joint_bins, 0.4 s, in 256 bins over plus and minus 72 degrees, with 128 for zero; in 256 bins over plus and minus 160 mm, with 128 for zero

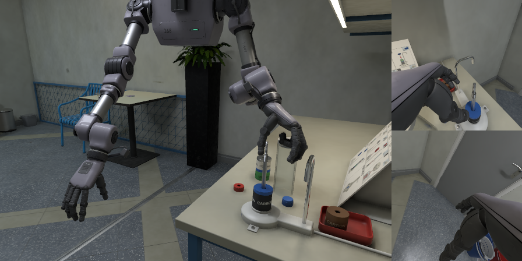R joints 39 -6 19 164 22 -165, 618 -82 786, 0 0 -100, 100 0 0, 96, tips 15 -12 123, 26 105 124, 5 106 125, -16 106 122, -40 102 103. L joints 3 17 99 -13 -67 85, 522 435 990, 43 -15 -89, -34 -94 0, 63, tips 15 -8 124, 24 -86 125, 5 -86 125, -11 -40 66, -27 -38 59. Torso joints 601. Base. Camera 1162 443 1226, -91 -32 -28, -33 94 0

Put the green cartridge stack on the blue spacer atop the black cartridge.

128 128 128 128 128 128 255 128 128 128 128 128 128 128 128 128 128 128 128 128 128 128 102 160 159 147 119 150 169 128 128 128 128 128 128 128 128 128 128 128 128 128 128 128 128 128 128 128
